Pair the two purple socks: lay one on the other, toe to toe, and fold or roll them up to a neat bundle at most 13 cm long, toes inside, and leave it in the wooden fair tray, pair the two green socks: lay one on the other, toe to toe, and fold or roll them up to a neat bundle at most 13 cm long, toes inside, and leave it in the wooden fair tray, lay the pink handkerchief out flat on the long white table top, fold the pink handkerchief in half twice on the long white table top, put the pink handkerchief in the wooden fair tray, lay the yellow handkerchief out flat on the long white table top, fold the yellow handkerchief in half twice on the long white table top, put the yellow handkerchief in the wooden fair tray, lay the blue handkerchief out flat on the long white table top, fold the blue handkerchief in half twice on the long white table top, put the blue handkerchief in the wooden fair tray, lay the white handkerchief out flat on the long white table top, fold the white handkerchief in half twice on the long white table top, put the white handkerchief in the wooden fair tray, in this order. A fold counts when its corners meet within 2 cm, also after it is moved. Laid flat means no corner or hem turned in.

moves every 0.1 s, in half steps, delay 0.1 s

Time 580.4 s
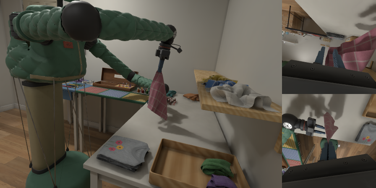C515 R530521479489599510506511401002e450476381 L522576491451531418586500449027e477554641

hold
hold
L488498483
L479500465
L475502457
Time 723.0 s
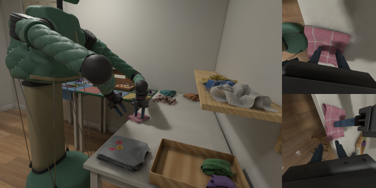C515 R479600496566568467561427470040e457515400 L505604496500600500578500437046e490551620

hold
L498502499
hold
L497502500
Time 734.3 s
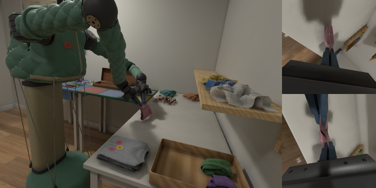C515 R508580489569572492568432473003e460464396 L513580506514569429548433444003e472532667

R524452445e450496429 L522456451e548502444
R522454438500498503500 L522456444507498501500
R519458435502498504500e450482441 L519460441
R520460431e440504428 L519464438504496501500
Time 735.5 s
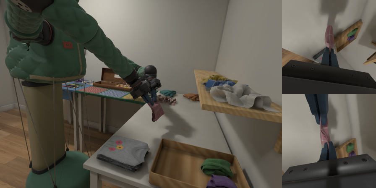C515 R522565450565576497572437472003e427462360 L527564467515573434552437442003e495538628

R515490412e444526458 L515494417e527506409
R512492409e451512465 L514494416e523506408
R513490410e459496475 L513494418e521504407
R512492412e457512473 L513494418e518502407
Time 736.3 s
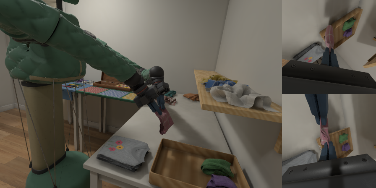C515 R528564413565576497572437471003e404466345 L533563430515574434552437442003e504539592

R514492416 L515498424e503490410
R514494419 L515498427e500490410
R514496422e483520492 L514500429e499492412
R514496422e482526491 L517498429
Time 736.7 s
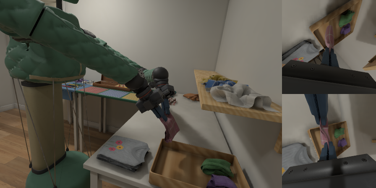C515 R532563395565576497572437472003e396465341 L537563411515574434552437442003e505537571

R513502423 L517504429
R515500424 L517504431
R515500427 L516504433
R514502429 L516506436
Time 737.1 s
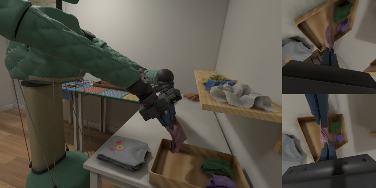C515 R535565379565576497572437471003e392467340 L540564395515574434552437442003e504535555

R515504430e507522501 L515508437
R516504433e507526501 L514508442
R508502455 L507506462
L502502488
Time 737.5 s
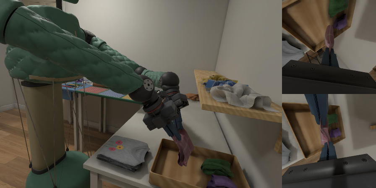C515 R539567366565576497572437471003e391470339 L543566383515574434552437442003e501533542

hold
hold
hold
hold
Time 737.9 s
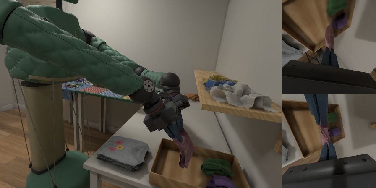C515 R539566366565576497572437472003e391470339 L543566383515573434552437442003e501533542

hold
hold
hold
hold
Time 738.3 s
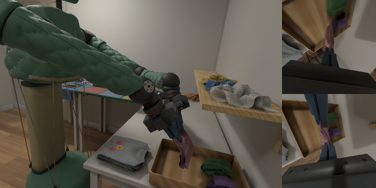C515 R539567366565576497572437471003e391470339 L543566383515574434552437442003e501533542

hold
hold
hold
R513498493 L517502498501500498500
R530504485498502499500 L532508492
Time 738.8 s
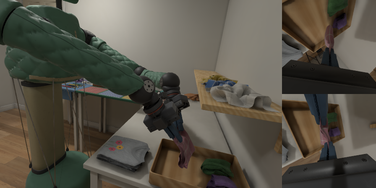C515 R539566366565576497572437471003e391470339 L543566383515573434552437442003e501533542

R538508485 L539512490
R534510486 L536514490500500497500
R527510489497500497500 L532514492
R523512490 L525514494
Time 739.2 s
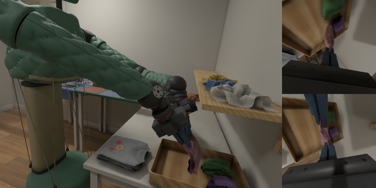C515 R547569363565576496572437471003e397471341 L551569379515573433551436442003e500532537

R522514492e543516520 L522516498
R519516492e545512521 L520520498
R518522494 L520524498
R515524494 L516526500
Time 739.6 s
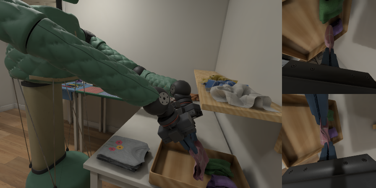C515 R552574361566575496571436472003e403473344 L557574377516573433550436442003e498532532

R510524498 L512528502
R504522498 L506526502
R497520500 L499522504
R490520502 L491522508
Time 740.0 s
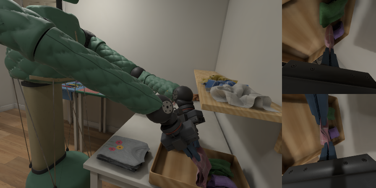C515 R554579360566575496571436472003e406476345 L559579377516573433550436442003e496533530

R483520505 L485522509
R479520506500502500500 L481522511
R477520507500502503500 L478522511503500503500
R474520507502500507500e517508508 L477524512506500505500
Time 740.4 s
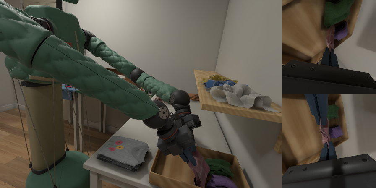C515 R550585361566575496572436472003e404480344 L555585377516573433551436442003e495536531

R472520509502500507500e518500509 L473524514508500506500
R470520509502500507500 L470524515506500505500
R468520510502502507500 L473520514507500503500
R470520509504502508500 L473524514509500505500
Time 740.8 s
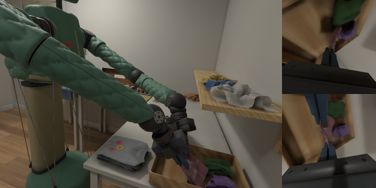C515 R546589362562578497574440471003e404479344 L550589379513575436553440440003e494538532

R472518509502502510500 L476522514509498505500
R477518507501502508500 L477522512509498505500
R478518508501502508500 L479520514509498505500
R478516508501502508500 L480518512509498505500
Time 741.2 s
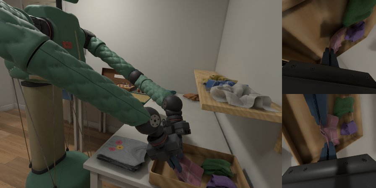C515 R540595364557582498578445469003e404480344 L545594380511579440555445437003e493540532

R481512508501504508500 L482518513509496505500
R482512506501504508500e512522507 L484516513509496505500
R485512506e511532506 L487516510
R487510503500502503500e505536504 L490514510506500502500
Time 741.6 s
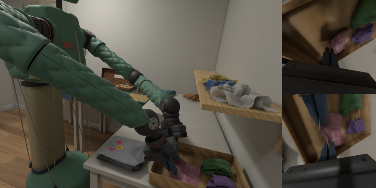C515 R537599365553585498580450467003e403482344 L542598382509582444558450436003e493541532

R489510501500500503500e506526505 L491512508
R492506501e512520507 L494510508
R493502502e518510509 L497506507502500501500
Re517512508
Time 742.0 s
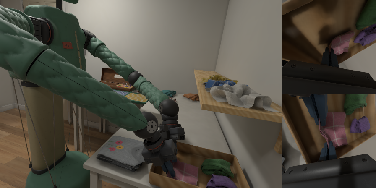C515 R536601365551586499581451467003e402485344 L541600382509583445558451435003e492542532

hold
hold
hold
R497498500500502500500 L499502507
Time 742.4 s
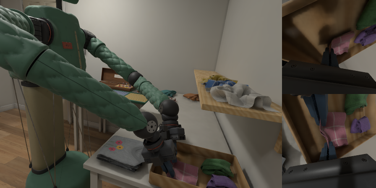C515 R536601366551586499581451467003e402485344 L541600382508583445559451435003e492542532

R499500504 L498504509503500500500
R499500504 L500504510
R497500503502502501510 L499502507504498501510
R499498502502500501507 L499500507504498501507
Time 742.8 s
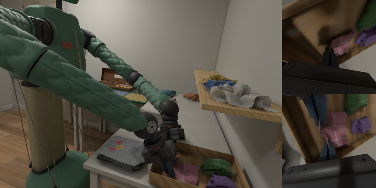C515 R536602366551586499581452466003e403485344 L541601382508583445559452435003e492542532

R497496500500500500500 L498500506503500500500
hold
hold
hold
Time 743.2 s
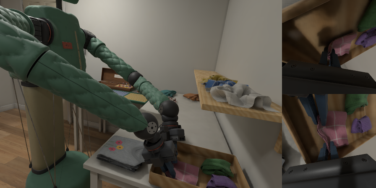C515 R536602366551586499581452466010e403485344 L541602383508584446559452435010e492542532

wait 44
R497496503500500500510 L499496502500500500510
L497494503
hold
R496496505
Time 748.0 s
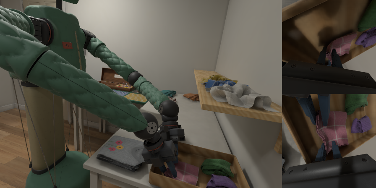C515 R536602366551586500581452466020e403485344 L541602383508584446559453435020e492542531

hold
R493492505 L495492503
R491488505500500500504 L491488505500500500504
R487482507 L485482506
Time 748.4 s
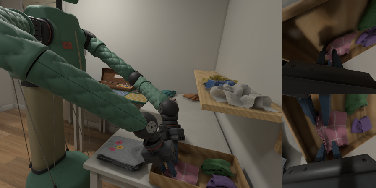C515 R536601366551586500581452466024e402485343 L540601383508584447559453435024e493542532

R484478507 L485478506
R485474506 L488474506
R489474504499500502505 L489472507500500500503
R492474501498502506500 L494468513505500504500
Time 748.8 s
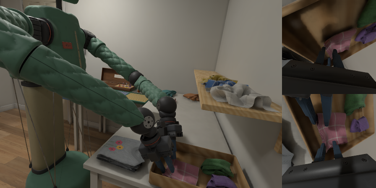C515 R533597367551586500581452466029e399483342 L538597384508584447559453435027e493541534

R492476501497502513500e527486511 L502464522508500506500
R492476501499504517500e533482514 L510458536512500507500e502486481
R493472499499504517505 L513456551512500507503e519466505
R491470498497504516500 L514448563512500507500e527460517
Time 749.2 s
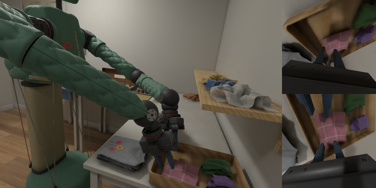C515 R532592366542591497584460464034e401477343 L539589390504588453561461431030e497537538

R491472498499502514500 L518446563512500507500e525464520
R494480501500502510500 L507464542
hold
R497496500
